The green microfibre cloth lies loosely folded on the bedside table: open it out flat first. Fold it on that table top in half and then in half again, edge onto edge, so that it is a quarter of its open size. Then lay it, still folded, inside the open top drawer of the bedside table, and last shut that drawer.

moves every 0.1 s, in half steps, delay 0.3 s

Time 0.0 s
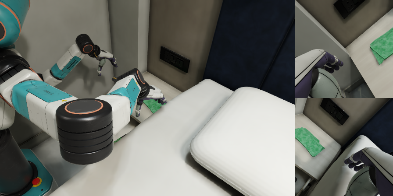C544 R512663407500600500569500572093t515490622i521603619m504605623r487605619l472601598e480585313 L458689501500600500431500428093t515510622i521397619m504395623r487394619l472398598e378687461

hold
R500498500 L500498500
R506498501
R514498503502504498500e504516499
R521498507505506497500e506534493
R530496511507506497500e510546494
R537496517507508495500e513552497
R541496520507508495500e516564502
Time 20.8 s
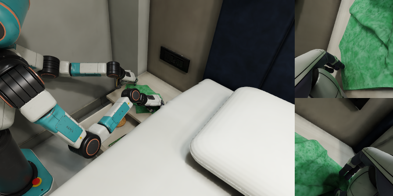C544 R527726465523597511589474538027t513526622i521568623m504568623r488569620l472571608e451690379 L483727514480591535409496459093t515510622i521405621m504395623r487394619l472398598e389673480

R539506517498498498500 L467506476499474504500
R538506515t502499500 L469506474499474504500
R534504514500498500500 L470506477499476504500e497508487
R524504510t501499501 L477506484499484504500i501503500
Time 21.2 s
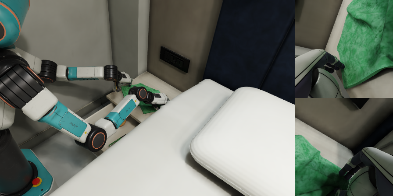C544 R535726469523597510589474538026t514527622i521568623m504568623r488569620l472571608e456686385 L476728509474592531418496442093t515510622i521404621m504395623r487394619l472398598e386677477

R515504506 L483506492499490504500
R508504502 Li501502500
L494504499
Li501504501
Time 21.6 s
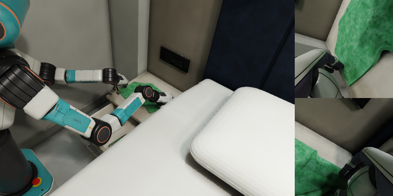C544 R542726472523597511588474540026t515527622i521568623m504568623r488569620l472571608e461683390 L471728504470591527428496431093t515510622i520403621m504395623r487394619l472398598e385679473

hold
Li501505501
Rt500499500
Li501506501
Li501506502
Li501506502
Li501505501
L496506501498498502500
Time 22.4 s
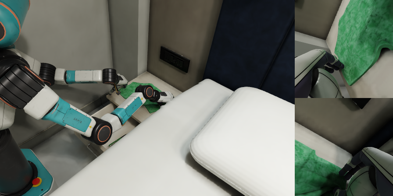C544 R542726472523597511588474540026t516527622i521568623m504568623r488569620l472571608e461682390 L470728504469591527428496431093t515510622i521405621m504395623r487394619l472398598e385679473

Rt499499500 Lt500498500i501505501m500501500r500501500l500501500
R500500500 L496502499t500495500i500503501m500505500r500505500l500503502
R500494500500498500500 L498494500t500492500i500505501m500508500r500508500l500505503
R496482501500496502500 L503482503496500499500t500490500i500508501m500511500r500510500l500507504
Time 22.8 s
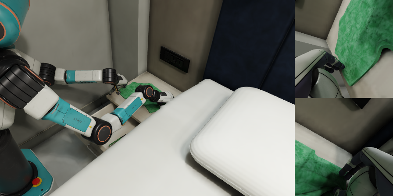C544 R542726472523597511588474540026t516527622i521568623m504568623r488569620l472571608e461682390 L470727504469591526428496430093t515510622i521406621m504395623r487394619l472398598e385679473

R489470502497494505500 L511470505494500492500t500489500i500508501m500511500r500511500l501507503
R483464504494488509500 L523462505489500485500t500489500m500511500r500511500l501507503
R476462507491484512500t500501500 L533460508484498480500t500497500i500505500m500501500r500511500l501508503
R471462510491480514500 L539460509483498478500t500488500i500511500m500502500r500509500l500509503
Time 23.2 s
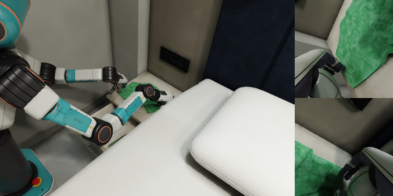C544 R541724472522597510588476541026t515526622i521568623m504568623r488569620l472571608e462683389 L471725504470592524428495430078t515501622i521412623m504405623r488404620l472405602e385679474

R469464511490480516500 L541460509481500475500t500501500i500499500m500502500r500499500l500498499
R469466509490480516500 L539462507481500475500t500499500m500505500r500499500l500498499
R473468508491482514500e524482501 L536466506484500478500t500501500i500497500m500501500l500499500
R480476508493486511500 L527474506489500483500t501486499i500506500m500503500
